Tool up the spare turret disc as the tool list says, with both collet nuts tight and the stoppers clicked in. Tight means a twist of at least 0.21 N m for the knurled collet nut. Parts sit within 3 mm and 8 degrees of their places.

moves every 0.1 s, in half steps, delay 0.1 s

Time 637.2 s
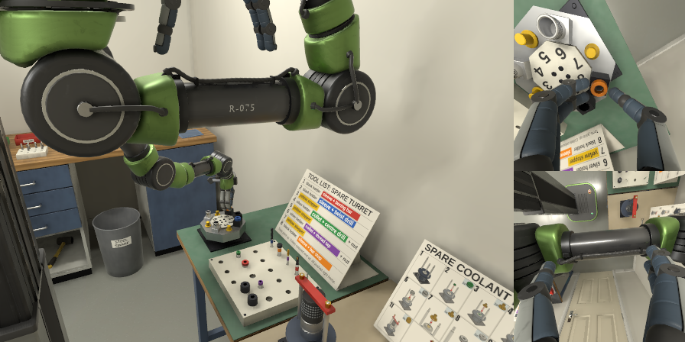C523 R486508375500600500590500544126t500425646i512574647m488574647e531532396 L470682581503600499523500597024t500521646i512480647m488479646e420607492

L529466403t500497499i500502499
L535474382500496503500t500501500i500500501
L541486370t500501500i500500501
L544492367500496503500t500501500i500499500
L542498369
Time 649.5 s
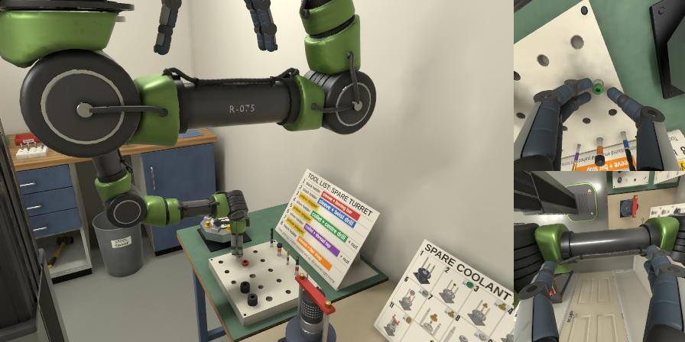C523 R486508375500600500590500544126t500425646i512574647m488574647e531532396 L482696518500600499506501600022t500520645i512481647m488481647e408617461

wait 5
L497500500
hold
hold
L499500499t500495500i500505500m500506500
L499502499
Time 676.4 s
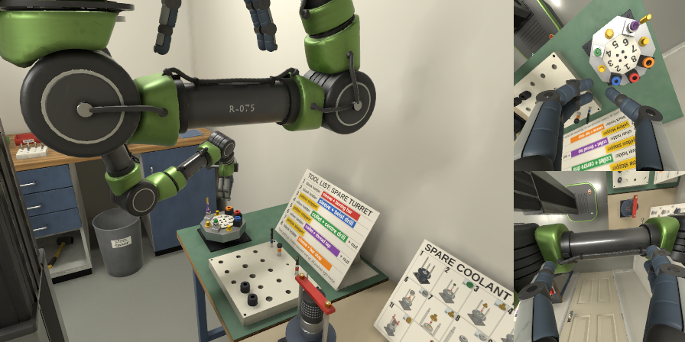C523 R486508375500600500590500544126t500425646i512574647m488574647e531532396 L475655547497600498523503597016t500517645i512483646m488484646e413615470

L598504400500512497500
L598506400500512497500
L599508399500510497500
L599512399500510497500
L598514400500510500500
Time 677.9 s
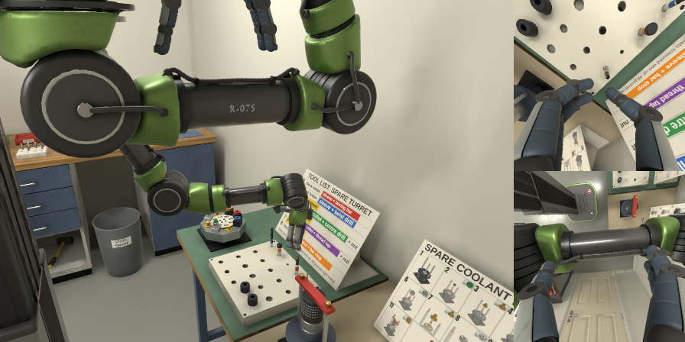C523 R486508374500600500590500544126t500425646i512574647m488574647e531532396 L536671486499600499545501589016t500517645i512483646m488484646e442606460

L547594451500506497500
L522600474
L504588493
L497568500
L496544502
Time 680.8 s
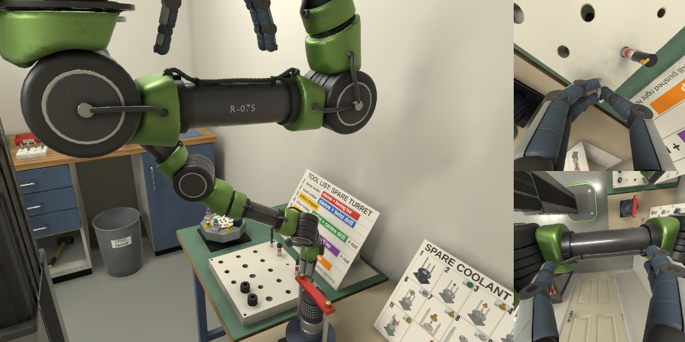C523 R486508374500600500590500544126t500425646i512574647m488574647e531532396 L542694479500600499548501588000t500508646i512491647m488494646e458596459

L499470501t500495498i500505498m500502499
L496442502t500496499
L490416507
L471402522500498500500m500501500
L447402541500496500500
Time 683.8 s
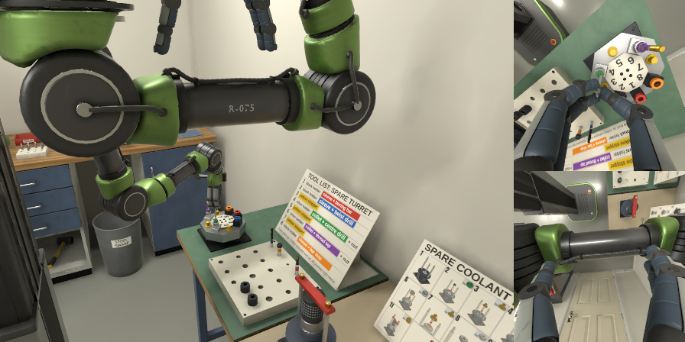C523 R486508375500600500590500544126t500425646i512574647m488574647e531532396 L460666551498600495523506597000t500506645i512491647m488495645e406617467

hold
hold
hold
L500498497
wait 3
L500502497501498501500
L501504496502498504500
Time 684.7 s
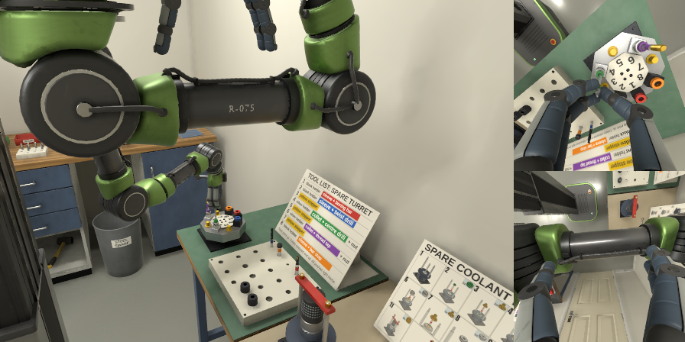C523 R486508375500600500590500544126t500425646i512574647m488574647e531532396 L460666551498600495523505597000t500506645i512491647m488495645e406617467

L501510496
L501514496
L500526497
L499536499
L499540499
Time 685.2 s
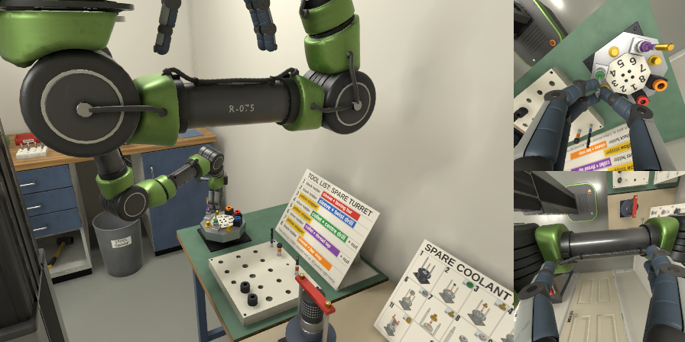C523 R486508375500600500590500544126t500425646i512574647m488574647e531532396 L460671550496600495523505597000t500506645i512491647m488495645e406617467

L499538499
L499528499
L499520499
hold
hold
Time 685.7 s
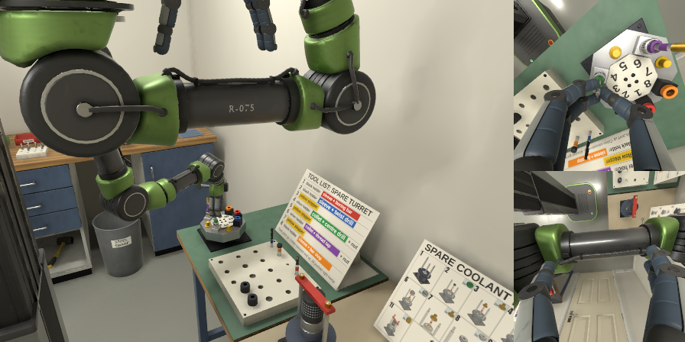C523 R486508375500600500590500544126t500425646i512574647m488574647e531532396 L460677550496600495523505597000t500506645i512491647m488495645e406617467

hold
Lt500498500
Lt500499500i500502500
Lt500501500i500499500m500499500
Lt500502500i500498500m500497500
Lt500504500i500496500m500496500
Lt500505500i500495500m500495500
Lt500508500i500493500m500493501
Li500497500m500493501
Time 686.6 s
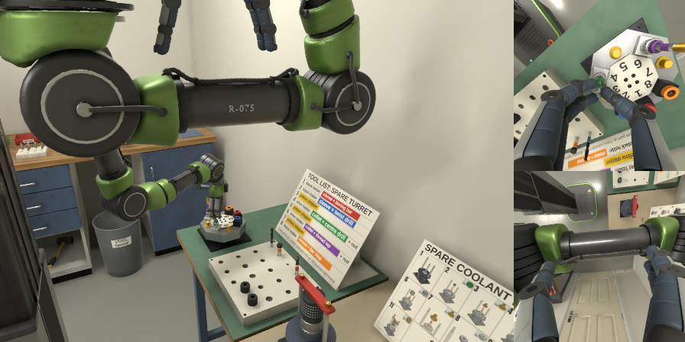C523 R486508375500600500590500544126t500425646i512574647m488574647e531532396 L460677550496600495523505597007t500512646i512486647m488490646e406617467

hold
hold
L499496499
L499486499
L499470499
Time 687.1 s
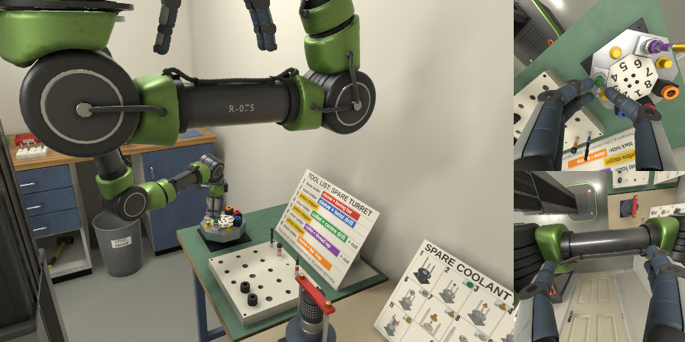C523 R486508375500600500590500544126t500425646i512574647m488574647e531532396 L460676550496600495523505597014t500516646i512484647m488485646e406617467

L499442499
L500420494t500504500i500496500m500496500
L507414476t500512500i500488500m500487500
L516426452500498500500t500513500i500487500m500487500
L529454420500496500500
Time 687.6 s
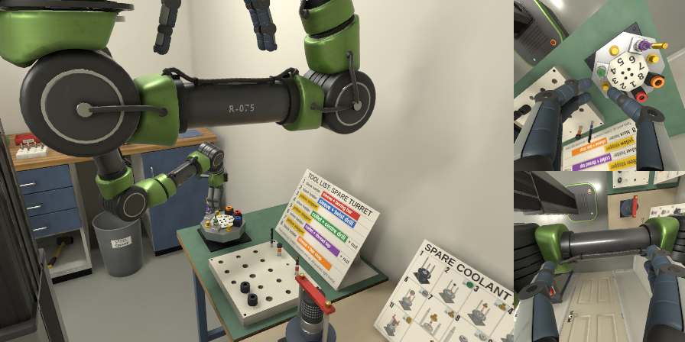C523 R486508375500600500590500544126t500425646i512574647m488574647e531532396 L461662548497600496522505597032t500525646i512476647m488476647e406617465

L540480394501494499500m500495500
L547502376501494499500
L549514370501494499500
L549524370501494499500
L549530373500492497500
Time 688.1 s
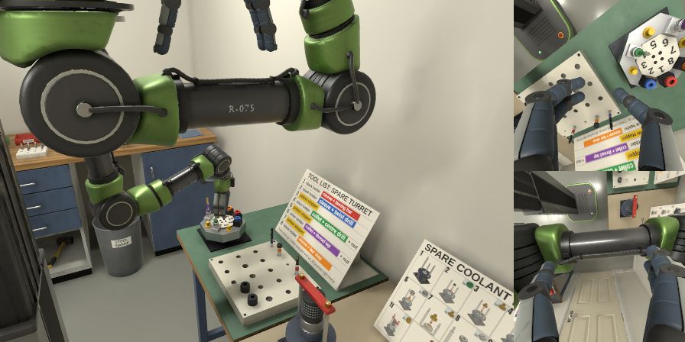C523 R486508375500600500590500544126t500425646i512574647m488574647e531532396 L471662524497600497518503598041t500530646i512471647m488472647e400618457

L549534373500492497500
L549536376500492497500
L548540374501494499500
L547542376501494499500
L547544376500494497500
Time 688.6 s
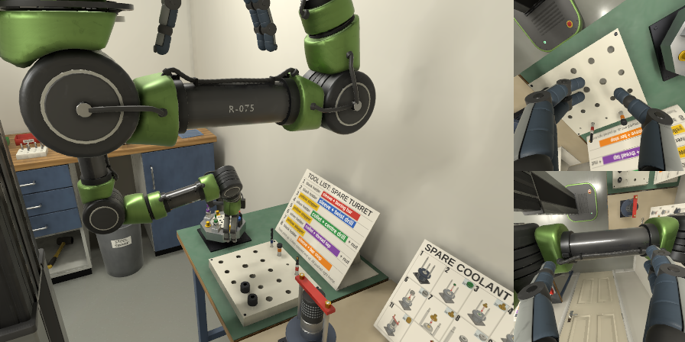C523 R486508375500600500590500544126t500425646i512574647m488574647e531532396 L481670498499600499513501599041t500530646i512471647m488471647e397618454

L547546376499492499500
L548548377499492499500
L547550379499494499500
L544552387501494499500
L539552396
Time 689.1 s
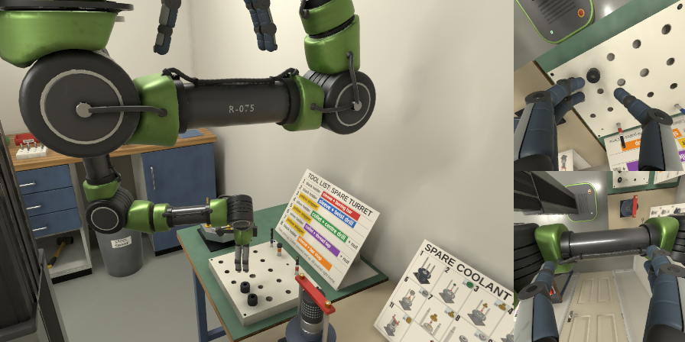C523 R486508375500600500590500544126t500425646i512574647m488574647e531532396 L491680472499600500508500600041t500530646i512471647m488471647e403618455

L531548419499496499500
L520540444499496499500
L511530471
L504520487
hold
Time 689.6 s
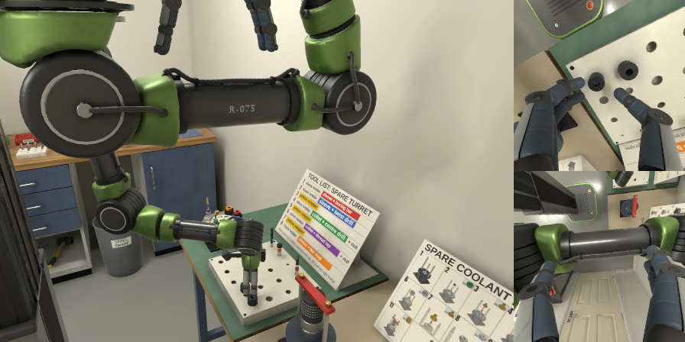C523 R486508374500600500590500544126t500425646i512574647m488574647e531532396 L495688461500600500506500600041t500530646i512471647m488471647e410617453

L497504500
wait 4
L497500500
hold
hold
L499506499
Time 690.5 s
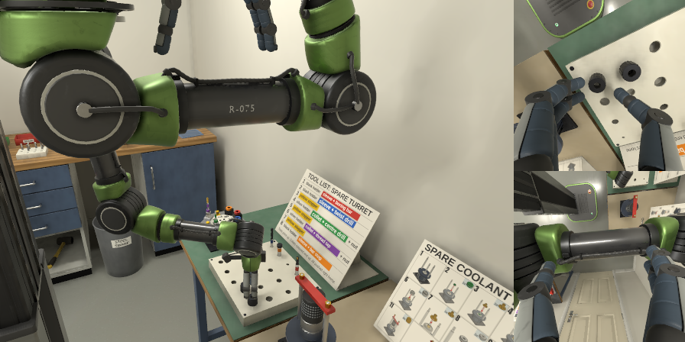C523 R486508374500600500590500544126t500425646i512574647m488574647e531532396 L495689461500600500506500600041t500530646i512471647m488471647e409617453

L501516499
L503530497
L503542497t500496500i500505500m500504500
L500542497t500495500i500506500m500505500
L499532499t500495500
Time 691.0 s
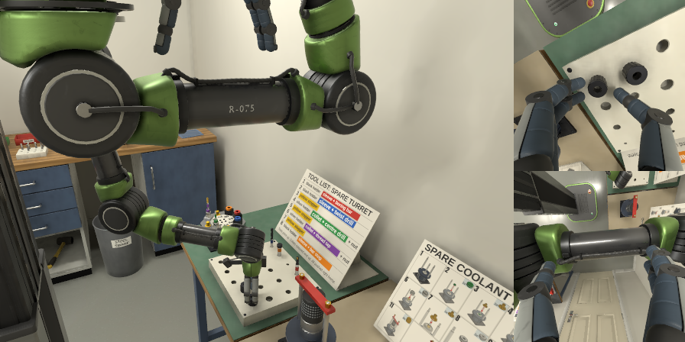C523 R486508374500600500590500544126t500425646i512574647m488574647e531532396 L496695460500600500506500600036t500527646i512474647m488474647e412617453

L497518500t500495500i500506500m500505500
Lt500495500i500506500m500505500
Lt500495500i500506500m500505500
Lt500495500i500503500m500505500
Lt500497499i500503499m500502499
Lt500494498i500505498m500504499
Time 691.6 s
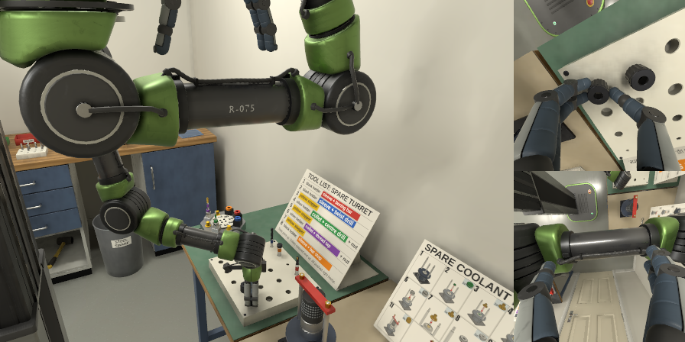C523 R486508374500600500590500544126t500425646i512574647m488574647e531532396 L496698460500600500506500600025t500522646i512480647m488479647e412617453

Lt500491496i500508497m500506497
L497496500
L499486501t500491497m500508498
L496470507500498500500i500508498
L488448527500490500500
L476432551500482500500
L464424579500472500500
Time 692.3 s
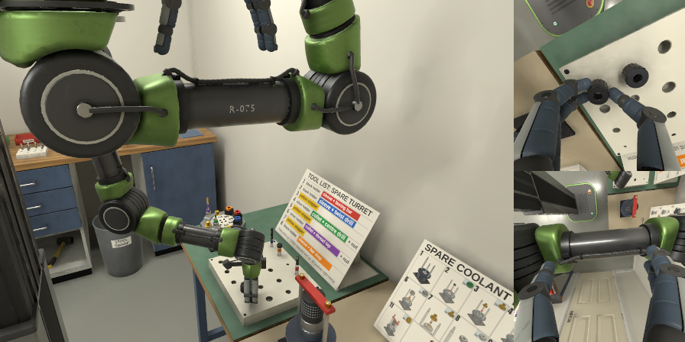C523 R486508374500600500590500544126t500425646i512574647m488574647e531532396 L494691464500600500501500600024t500521645i512480647m488479647e409617453

L456426599500464500500
L450432610500460500500
L446438617501456501500
L446444620501456501500
L446450623501454501500
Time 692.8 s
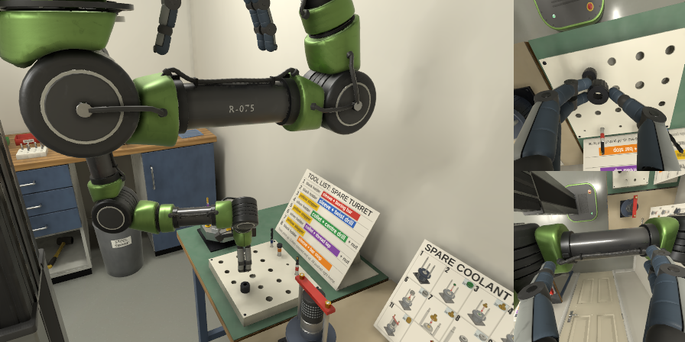C523 R486508375500600500590500544126t500425646i512574647m488574647e531532396 L486678484500600499477501597024t500521645i512480647m488479647e404618456

L445454624501456501500
L444458626501454501500
L444460626501454501500
L442462627501454501500
L444464629501454501500
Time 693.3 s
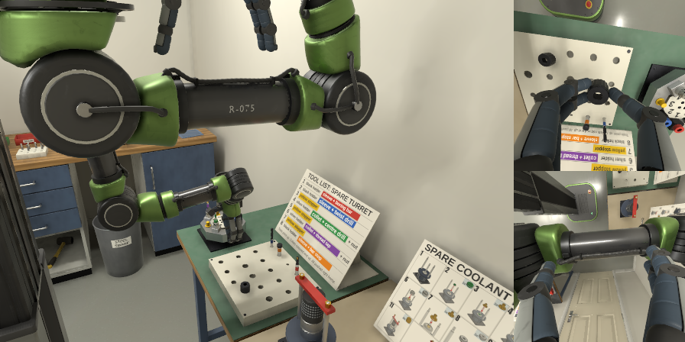C523 R486508375500600500590500544126t500425646i512574647m488574647e531532396 L475669510500600499447501585024t500521645i512480647m488479647e407617459

L444468629501454501500
L445470630501452501500
L444474629501452501500
L446480623501456501500
L450488610501460501500
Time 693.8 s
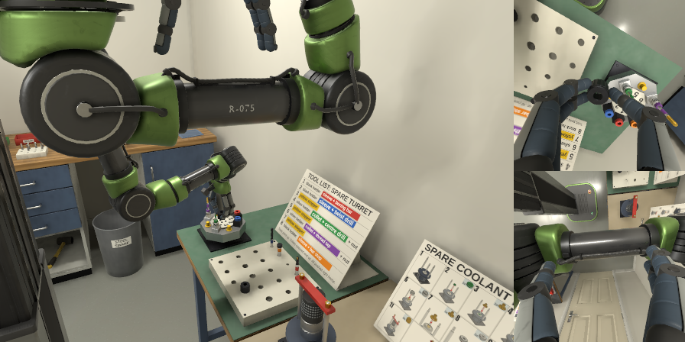C523 R486508375500600500590500544126t500425646i512574647m488574647e531532396 L464663537501600499422501562024t500521645i512480647m488479647e414615470

L462500580501470501500
L476512551501480501500
L486518523
L495516509
hold
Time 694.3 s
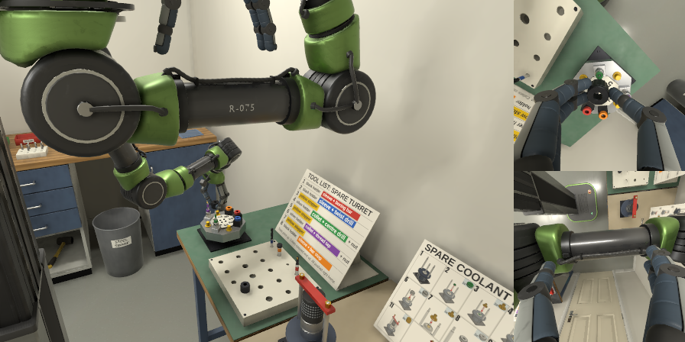C523 R486508375500600500590500544126t500425646i512574647m488574647e531532396 L458665551500600499412501548024t500521645i512480647m488479647e417613477

hold
hold
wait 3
L498498496
hold
hold
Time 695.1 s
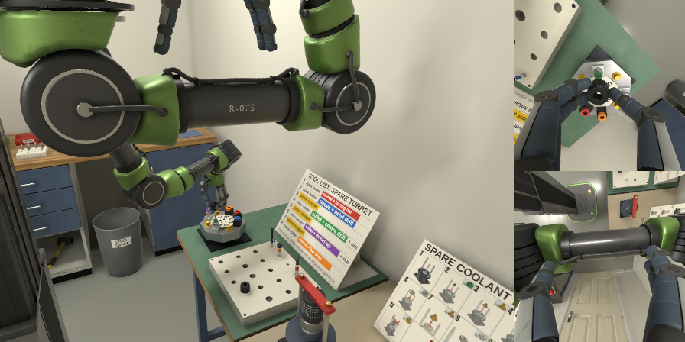C523 R486508375500600500590500544126t500425646i512574647m488574647e531532396 L458666551500600499412500547024t500521645i512480647m488479647e417613477

hold
hold
Lt500488496i500511496m500511496
L498502496t500487496i500512496m500512496
L498508496
L498518496
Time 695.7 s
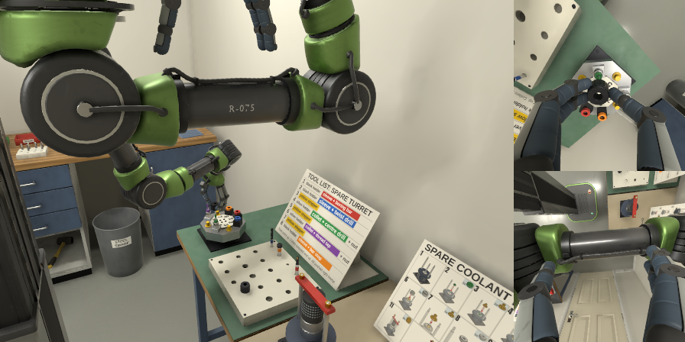C523 R486508375500600500590500544126t500425646i512574647m488574647e531532396 L458666550500600499412500547023t500521645i512481647m488480646e417613477

L500528497
L499538499
L499548499
L499554499
L498550496
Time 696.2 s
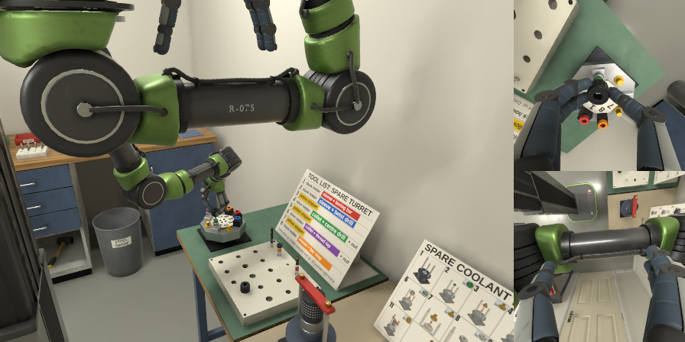C523 R486508375500600500590500544126t500425646i512574647m488574647e531532396 L458675550500600499412500547023t500521645i512481647m488480646e417613477

L498538496
L499526499
L499518499
L499512499
L499508499501506499500
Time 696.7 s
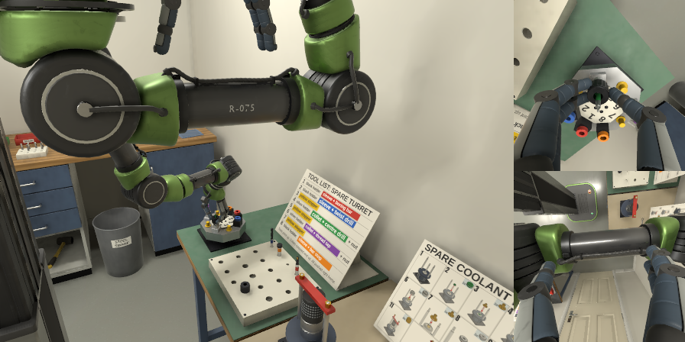C523 R486508375500600500590500544126t500425646i512574647m488574647e531532396 L458681550500600499412500547023t500521645i512481647m488480646e417613478

L499504499501538499500
L499502499501576499500
L499500499500604500500
L499500499500616500500
L499500499501620499500
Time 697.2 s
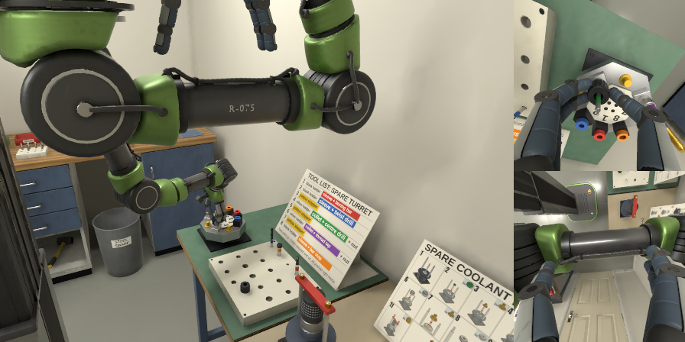C523 R486508375500600500590500544126t500425646i512574647m488574647e531532396 L458682550500600499445501584023t500521645i512481647m488480646e412615471

L500500500501620499500
L500500500501620499500
L500498500503616497500
L500498500503596497500
L500498500503570497500
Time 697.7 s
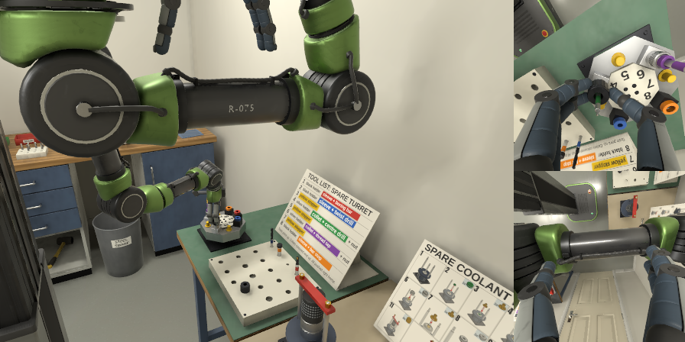C523 R486508375500600500590500544126t500425646i512574647m488574647e531532396 L459682551500600499525501597023t500521645i512481647m488480646e404617464

L499498499501540499500
L499498499501518499500
hold
hold
hold
L499500499500496500500t500493498i500506498m500506498
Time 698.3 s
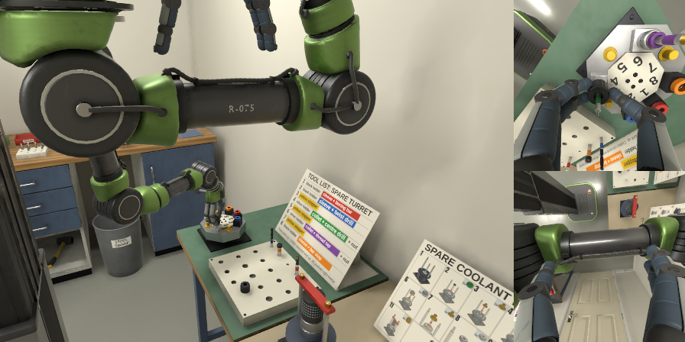C523 R486508375500600500590500544126t500425646i512574647m488574647e531532396 L459682551500600500541500591023t500521645i512481647m488480646e403617463

L499500499500486500500t500499500i500501500m500501500
L499500499500454500500t500502500i500498500m500498500
L497500497500420500500t500503500i500497500m500497500
L497500497500388500500t500503500i500497500m500497500
L499498499501372501500m500498500
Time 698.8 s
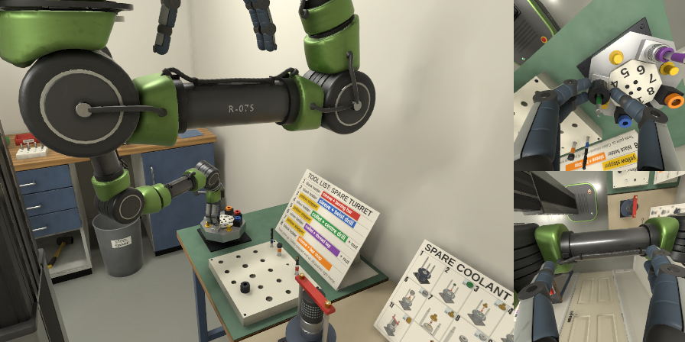C523 R486508375500600500590500544126t500425646i512574647m488574647e531532396 L458682550500600499505501600029t500525646i512479647m488477646e405617465

L499496499501362501500
L500496500501360501500i500498500
L499496499500358503500i500498500
L499498499500360503500
L500498497499360501500m500499500
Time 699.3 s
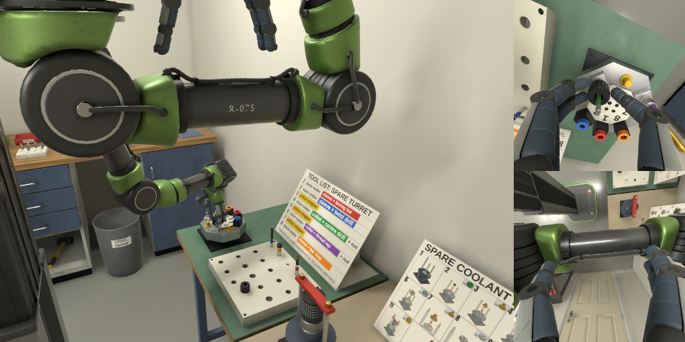C523 R486508375500600500590500544126t500425646i512574647m488574647e531532396 L458682550501600500419501559032t500525646i512476647m488476646e415614475

L500498497499360501500t500498500i500502500m500501500
L498496496499388501500t500495500i500506500m500505500
L497496497497430503500t500495500m500505500
L497498497497500500500t500495500i500506500m500505500
L499498499497566500500t500498499i500502499m500501499
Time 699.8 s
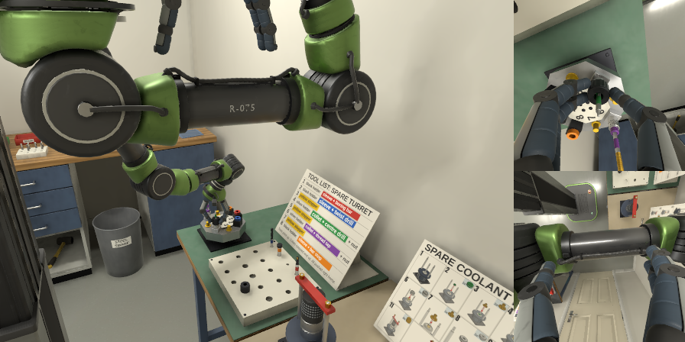C523 R486508375500600500590500544126t500425646i512574647m488574647e531532396 L458682550500600500400500496026t500522646i512480647m488479647e422609485

L499498499499614499500t500493498i500506498m500504499
L499498499500638500500t500488495i500510496m500508497
L499498499501644499500t500485494i500511496m500510497
L499498499501646499500i500511496
L499498499501646499500t500486495i500511496m500510497
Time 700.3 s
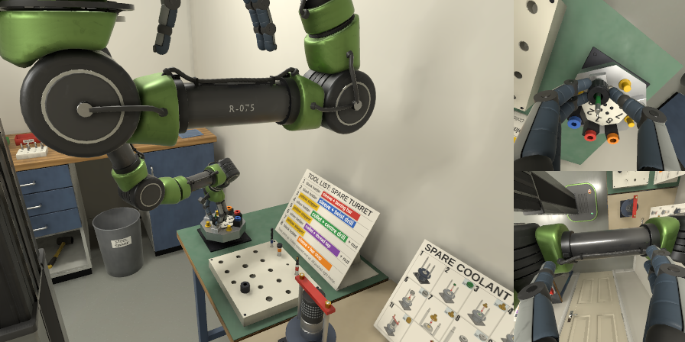C523 R486508375500600500590500544126t500425646i512574647m488574647e531532396 L458682550500600498435502576023t500521645i512481647m488480646e413615473

L499498499501646499500i500512496
L500496500503642497500
L500496500503634497500
L500496500504610496500t500492498i500507498m500506499
Lt500499500i500501500m500501500
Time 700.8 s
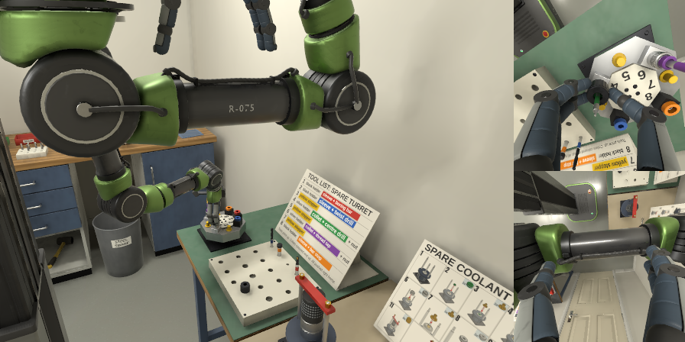C523 R486508375500600500590500544126t500425646i512574647m488574647e531532396 L458682551499600498527502596023t500521645i512480647m488480646e404617464

L500496500503514497500t500501500i500499500m500499500
L499498499501456499500t500502500i500498500m500498500
L499498499500412500500t500502500i500498500m500497500
L497498497500382500500
L499498499501368501500
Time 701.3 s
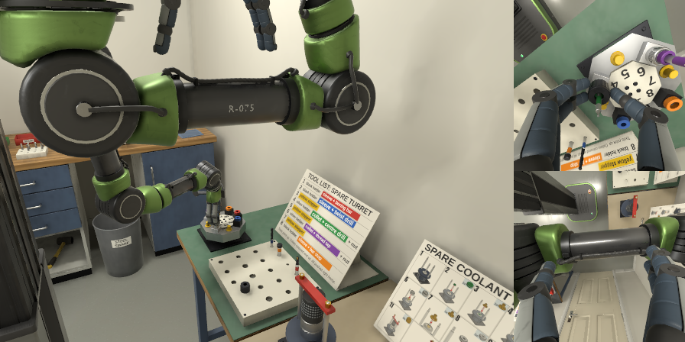C523 R486508375500600500590500544126t500425646i512574647m488574647e531532396 L458682550500600499500501600029t500524645i512478647m488477647e406617465

L499498499501362501500t500500499
L499496499501360501500t500500499
L499496499501358501500
L500498497500358503500
L500498497499358501500i500498500
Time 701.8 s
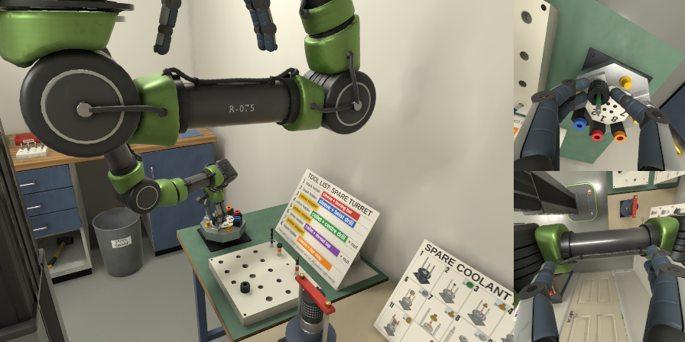C523 R486508375500600500590500544126t500425646i512574647m488574647e531532396 L458682550501600500416501554030t500524644i512478647m488476647e416613476

L500498497499366501500t500498501i500505500m500505500
L497496497499400501500t500497501i500506500
L497498497497448503500m500505500
L497498497497522500500t500501500i500501499m500506500
L499498499499582499500t500496499i500505498m500504499
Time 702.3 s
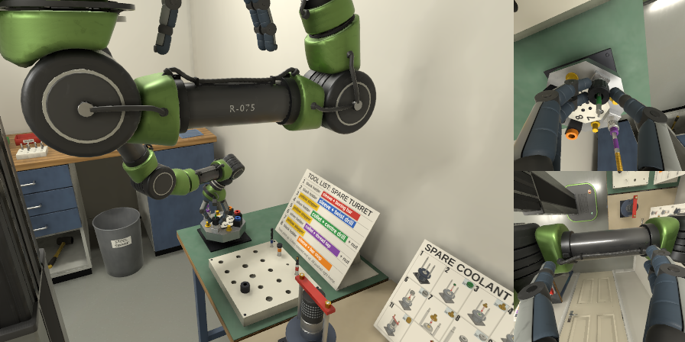C523 R486508375500600500590500544126t500425646i512574647m488574647e531532396 L458682550500600500400500498026t500523646i512480648m488480647e422609485

L499498499499624499500t500490496i500509496m500508497
L497498497500642500500t500485495i500513496m500509496
L496498499500646500500
L497498500503648500500m500509497
L497498500503648500500
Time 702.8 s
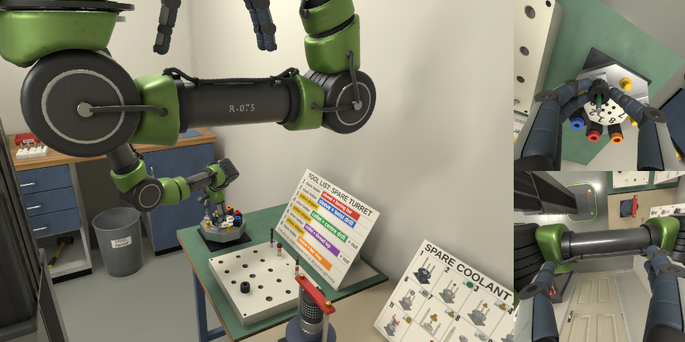C523 R486508375500600500590500544126t500425646i512574647m488574647e531532396 L458683550500600498439502580023t500522645i512481647m488481646e413615472

L499498499503646497500
L500496500503640497500
L499496501503632497500t500488496
L499496501506600497500t500494498i500506498m500504498
L499496501504554498500t500501500i500499500m500499500
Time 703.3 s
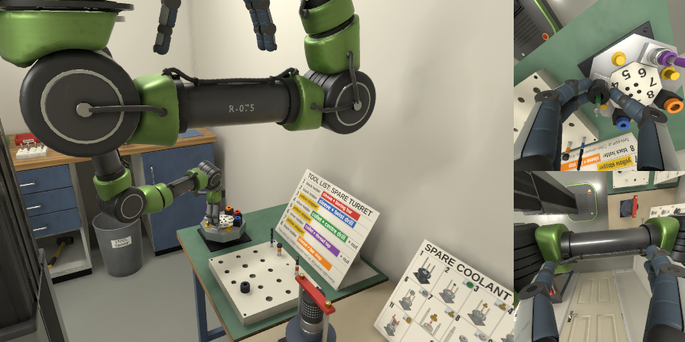C523 R486508375500600500590500544126t500425646i512574647m488574647e531532396 L458683550499600498530502595023t500522645i512481647m488481646e404617464

L499496501503494497500t500502500i500498500m500498500
L499498499501440499500t500503500i500497500m500497500
L499498499500402500500
L499498499500378500500
L499496499501366501500t500501500
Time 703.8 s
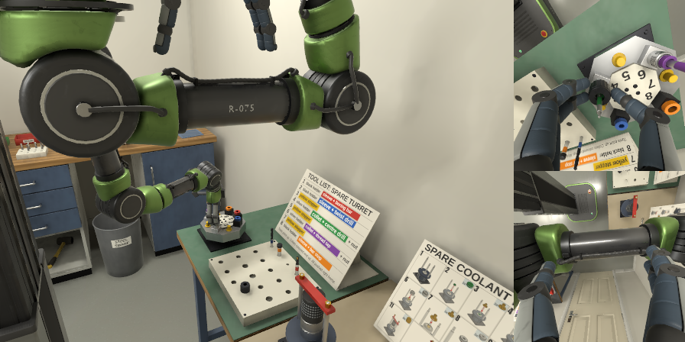C523 R486508375500600500590500544126t500425646i512574647m488574647e531532396 L458682550500600499494501600030t500525645i512478647m488478646e406617466

L499498499501360501500i500497500m500498500
L499498499501360501500t500499500
L499498499500360503500t500499500m500498500
L499496499500360503500
L500496497499358501500t500500501
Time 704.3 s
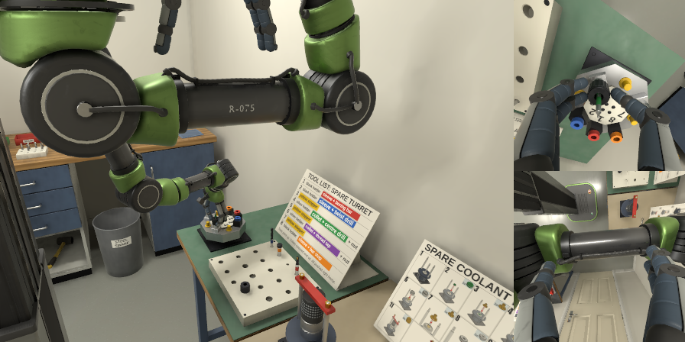C523 R486508375500600500590500544126t500425646i512574647m488574647e531532396 L458683550501600500413501549032t500525645i512475647m488476646e417613477

L498496496499374501500t500496500i500506499m500505500
L498498496499412501500t500496500m500505500
L497498497496470502500t500495500i500506500
L499500499497542500500t500501500i500505500m500501500
L499498499499598499500t500498500i500501500m500502500
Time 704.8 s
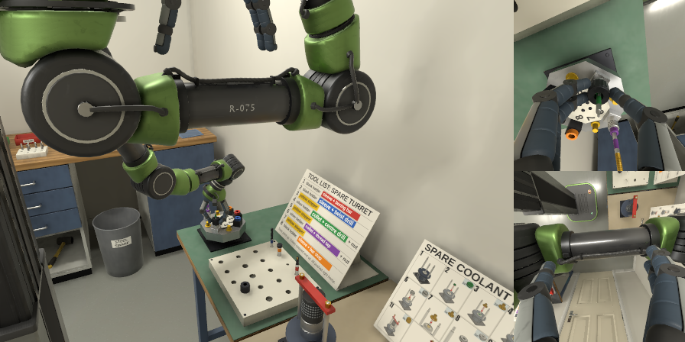C523 R486508375500600500590500544126t500425646i512574647m488574647e531532396 L458682550500600500400500509026t500523646i512480647m488479647e422610484

L499500499500630500500t500493497i500505498m500506498
L497498497500642500500t500486495i500509496m500509497
L497498500501644499500t500485495i500510497m500510497
L497496500501646499500i500510497m500510497
L500496500503646497500
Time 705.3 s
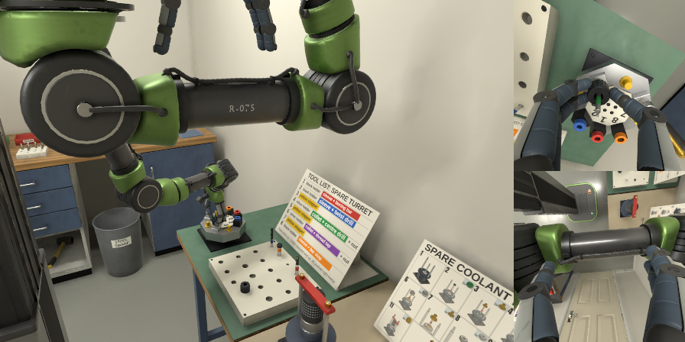C523 R486508375500600500590500544126t500425646i512574647m488574647e531532396 L458683550500600498445502583023t500521645i512481646m488480646e412615472

L500496500504644498500
L500496500503636497500
L500496500503624497500
L501496501503588497500
hold
